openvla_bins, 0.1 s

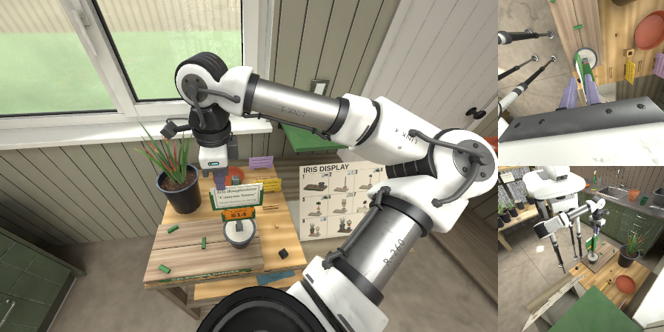R -67 36 414, 0 73 68, -11 -67 73, 16. Base. Head 9 42. Camera 683, 0 -74 -67

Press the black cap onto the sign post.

138 122 125 128 136 135 102 128 128 128 128 128
